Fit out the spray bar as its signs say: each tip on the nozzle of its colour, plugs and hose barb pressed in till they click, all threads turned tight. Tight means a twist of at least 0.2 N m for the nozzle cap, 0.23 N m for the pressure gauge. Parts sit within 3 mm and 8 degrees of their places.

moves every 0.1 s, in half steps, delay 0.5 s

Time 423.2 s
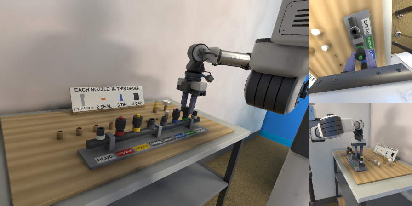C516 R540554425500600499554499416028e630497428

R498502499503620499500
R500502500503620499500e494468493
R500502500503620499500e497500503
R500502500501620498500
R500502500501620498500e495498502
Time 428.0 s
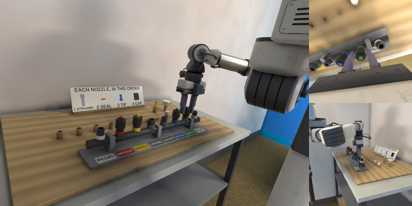C516 R540555425500600500584500555030e629506430

R500500500500598500500
R500500500500616500500
R500500500500618500500
R500500500500618500500
R500500500500618500500
R500500500500618500500
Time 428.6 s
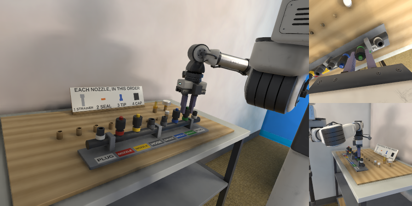C516 R540555425500600500597500522028e630504429

R500500500500618500500
R500500500500618500500
R500500500500618500500
R500500500500618500500
R498500499500620500500
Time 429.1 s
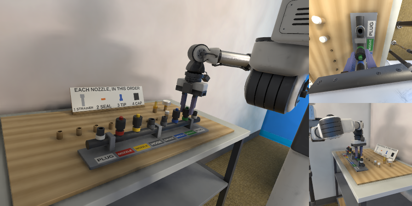C516 R540555425500600500565500424028e630495428

R500502500500622500500e496466490
R501502498500624500500
R501502498500624500500e498482495
R501500498500616500500e499504502
R501500498500574500500
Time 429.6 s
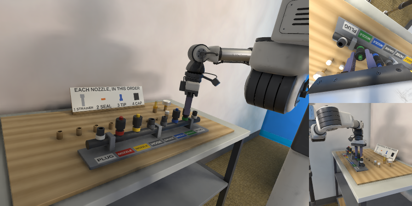C516 R540555425500600500464500407029e630486425

R501500498500532500500
hold
hold
R500500500500504500510
hold
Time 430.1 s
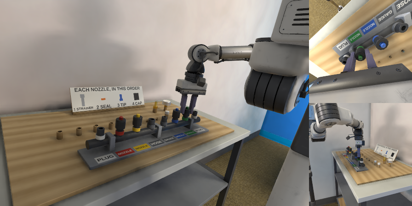C516 R540555425500600500403500475029e629483424

hold
hold
R500498500
R500486500
R499472502
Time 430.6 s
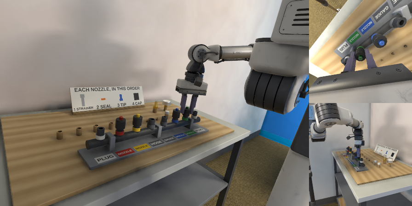C516 R540555425500600500402500478035e629482424

R499458513500496500500
R496456531500492500500
R493486564500484500500
R489524595500476500493
R488546608500470500500e478550537
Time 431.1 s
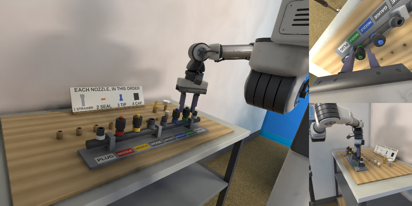C516 R540552425500600500402500479038e629481423

R489552606500470500500
R490550598500472500500
R490544589503476499500
R492532566503482499500
R496518542502490501500
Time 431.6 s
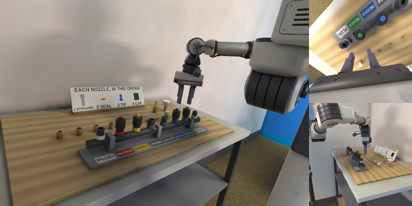C516 R538552444500600500407500463031e627486428

R498508521502496501500
hold
hold
hold
R500514500
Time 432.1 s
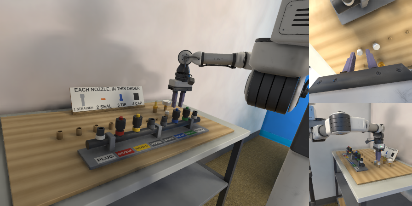C516 R536561463500600500416500446031e621494434

R500526500
R498530499
R499524497
R501514498
hold
hold
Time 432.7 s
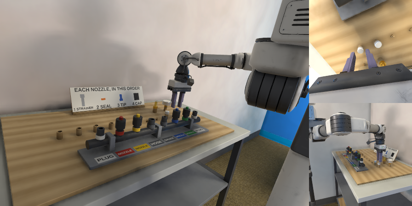C516 R536564464500600500416500446031e620495435

R500500500500500500469
hold
hold
hold
hold
hold
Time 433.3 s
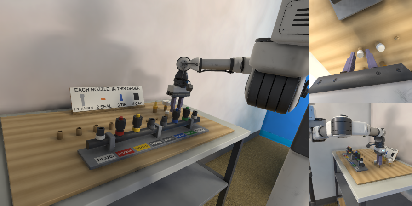C516 R536568464500600500416500446031e620497435

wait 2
R500484500
R502464496500498500500
R510442480500490500500
R521428459500480500500
R536424435500470500500
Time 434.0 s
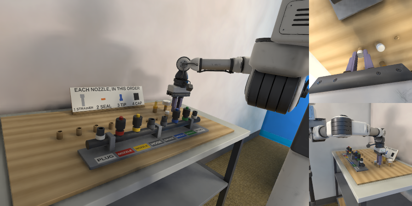C516 R536568464500600500416500446019e620497435

R548428416498464499500
R552442405498464499500e560484443
R551460407498468499500e558498444
R539482427498478499500
R523498453498488499500
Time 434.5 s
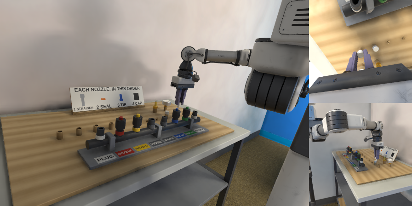C516 R540552456500600501424500435019e626489429

R511504479498494499500
hold
hold
hold
R500514500
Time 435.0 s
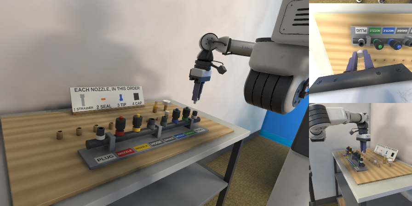C516 R551543435500600501442500418019e639487416

R500526500
R500532500
R500532500
R500528500
R500522500
R500522500
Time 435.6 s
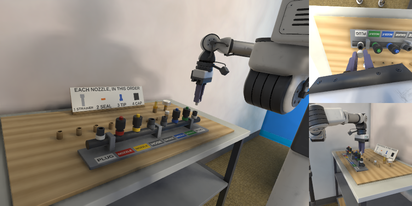C516 R552545435500600500443500418019e640489416

R499528502
R499526502
R499530502
R499530502
hold
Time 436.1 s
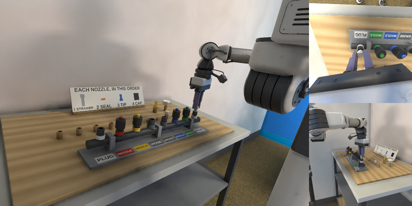C516 R552552435500600500443500418019e640491417

hold
R499516502
R499510502
R499504502
R499498502
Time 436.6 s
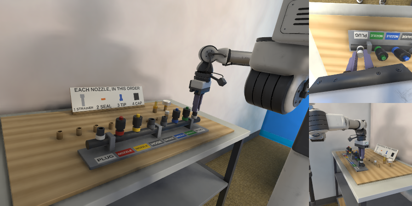C516 R552554435500600501443500418019e640492417

hold
hold
R499496502500500500510
hold
hold
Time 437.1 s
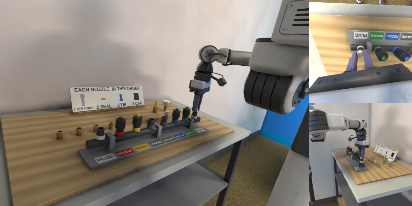C516 R552554435500600500443500418019e640492417

hold
hold
hold
R500498500
R500486500
R495476502500498500500
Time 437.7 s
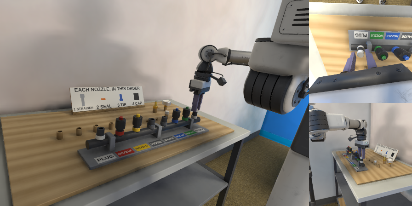C516 R552553435500600500443500418029e640492417

R475480518500492500500
R450494538500482500503
R428520555500474500500
R417540561500468500500
R418548562500468500500
R425546556500472500500
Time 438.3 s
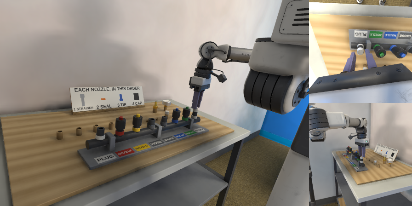C516 R549550436500600500445500416029e638490419

R445534540502482501500
R466522525502490501500
R486510514
hold
R500500500
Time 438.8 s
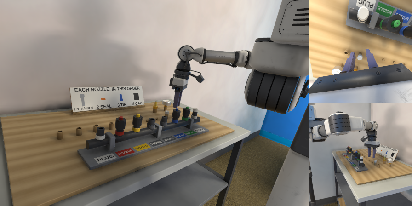C516 R529559451501600499469499405032e618495436

hold
R500502500500498500500
R500514500
R500526500
R500528500
R500524500
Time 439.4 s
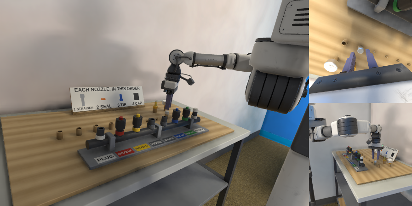C516 R525562455500600500473500404032e613497439

R501514498
hold
R500500500
R500500500500500500468
hold
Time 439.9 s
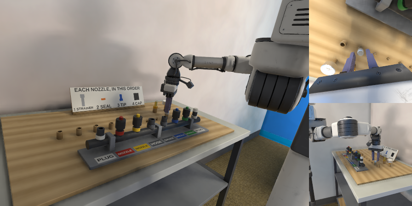C516 R525567455500600500474500403032e613499439

hold
hold
hold
hold
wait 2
R500484500
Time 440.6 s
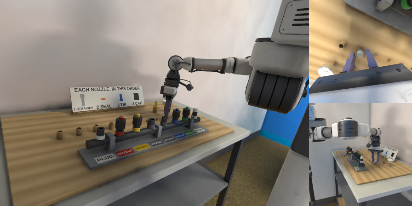C516 R525568455500600500474500403021e613500439

R497468497
R483456473500494500500
R467452448500488500500e477482508
R452452422500484500500
R444454406500480500500
R439458397500476500500
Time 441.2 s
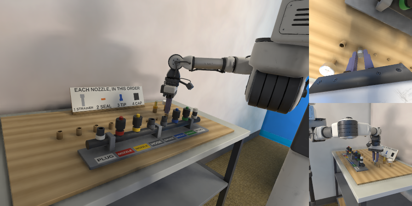C516 R525564455500600500474500403019e613498439

R437464396498474499500
R437468396497474501500
R436472394499472502500
R436474394500472500500
R436476394498472499500
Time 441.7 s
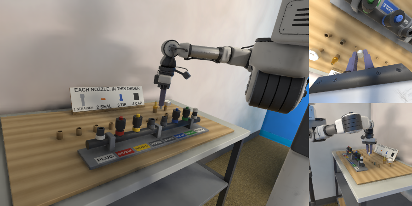C516 R512552433500600501490501400019e601491443

R434480393497474501500
R435484391499474502500
R435490391500474500500
R434496393500476500500e376496471
R438502399499478502500
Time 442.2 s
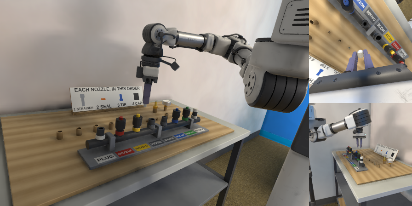C516 R494544405500600500516500401019e574484446

R445508408499482502500
R459510431500486500500
R473508456499492502500
R488504482497496501500
hold
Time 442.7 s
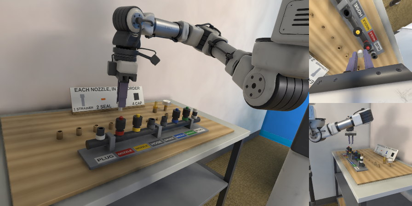C516 R478542378500600500536500407019e547481441

R500500500500500500500
hold
R500502500
R500512500
R500526500
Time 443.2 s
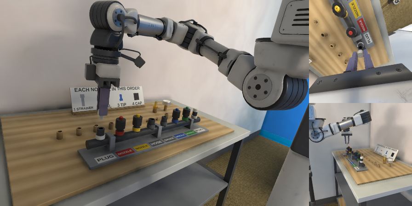C516 R470544365500600500545500411019e530482433

R500532500
R500532500
R500526500
R502522501
R500522500
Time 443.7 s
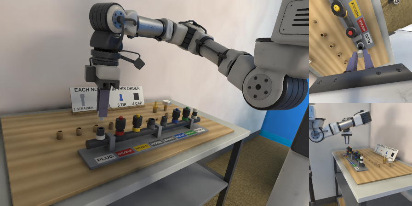C516 R470546365500600500545500411019e529483433

R500530500
R500528500
R500532500
hold
hold
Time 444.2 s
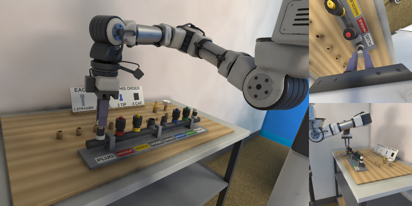C516 R470552365500600500545500410019e529485434

hold
R500516500
R500510500
R500504500
R500498500
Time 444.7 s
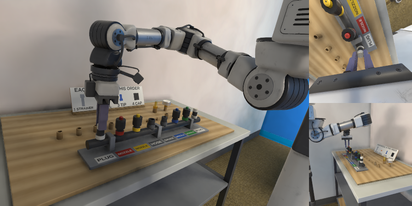C516 R470554365500600500545501411019e528486434

hold
R500496500
hold
hold
R500496500500500500510
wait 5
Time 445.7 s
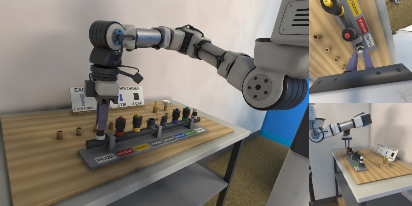C516 R470554365500600500545500411019e529486434

R500494500
R502478501
R509466521500496500500
R521464554500490500500
R533472587500484500496
R541486610500480500500
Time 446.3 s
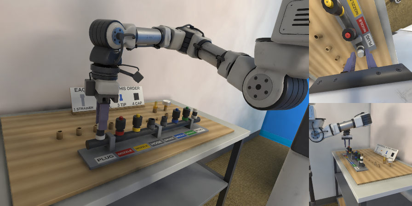C516 R470553365500600500545500411029e529485434

R548498621501478498500
R549508624501476498500
R547510623501474498500
R547514623500474500500
R547516623500474500500
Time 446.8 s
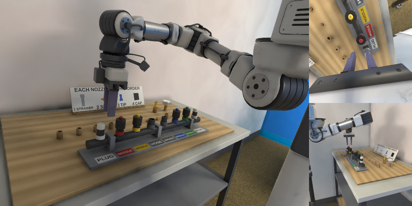C516 R475545379499600500552500415029e546485441

R547516623501474498500
R547518623503472499500
R548518621502472501500
R548518621500474500500
R547518623501476498500
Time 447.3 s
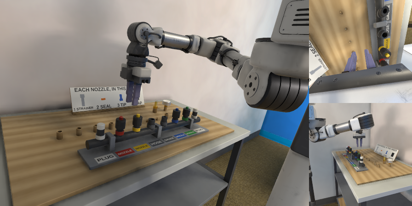C516 R488548412500600499570500429025e575493448

R544518620501478498500
R542516614502480501500
R537514595502482501500
R525510564502488501500
R512504535
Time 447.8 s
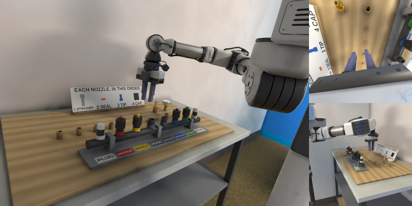C516 R501553446500600499585500448025e593499446

R503500514500498500500
R501500503
hold
hold
R498510499
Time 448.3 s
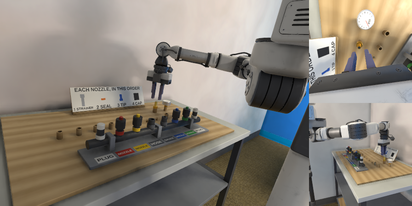C516 R511556470500600500592500461025e598502445

R498522499e499518502
R498534499
R500538500
R500532500
R500520500
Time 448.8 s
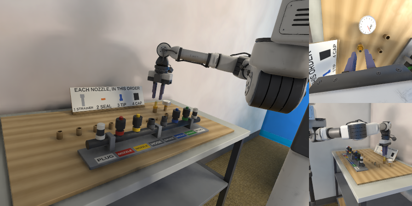C516 R511557471500600500592500462025e598503446

R500510500
R500504500
hold
R500500500500500500475
hold
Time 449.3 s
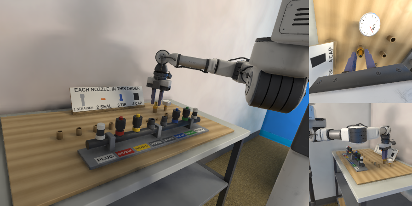C516 R511565471500600500592500462025e598507446

hold
hold
hold
hold
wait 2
R500484500
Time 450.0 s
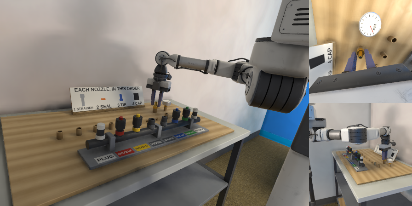C516 R511566471500600500593500462014e598508446

R500466496
R498452473500494500500
R495444444500486500500
R494442415500480500500
R492446393500476500500
R492452382501472498500
